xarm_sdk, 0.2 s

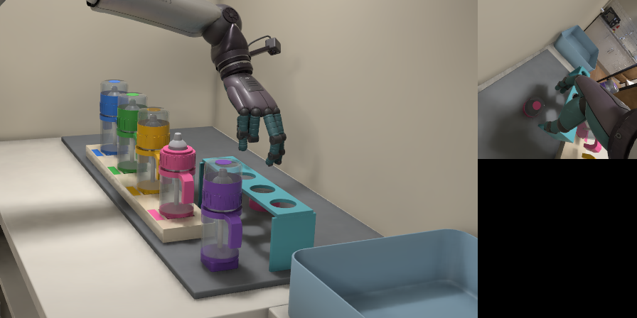R 711 -128 922, 0 0 -100, 18 -98 0, 77, tips 15 1 124, 24 93 126, 6 93 126, -10 40 66, -21 39 60. Base. Camera 102 -1340 1315, 41 87 -29, 91 -41 4
arm.set_servo_cartesian([710.7, -127.5, 921.8, 180.0, 0.3, 10.1])
arm.set_gripper_position(682)
arm.move_thumb(14.9, 0.9, 124.1)
arm.move_index(24.1, 92.8, 125.6)
arm.move_middle(6.5, 93.0, 125.5)
arm.move_ring(-9.7, 40.0, 65.9)
arm.move_little(-21.1, 38.8, 59.7)
base.move(0.0, 0.0, 0.0)

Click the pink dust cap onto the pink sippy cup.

arm.set_servo_cartesian([729.5, -123.7, 889.5, 180.0, 0.1, 20.6])
arm.set_gripper_position(681)
arm.move_thumb(14.7, 0.6, 124.2)
arm.move_index(23.9, 93.4, 125.7)
arm.move_middle(6.5, 93.3, 125.6)
arm.move_ring(-9.8, 39.9, 65.8)
arm.move_little(-20.8, 38.8, 59.8)
base.move(-0.1, 0.1, 0.0)
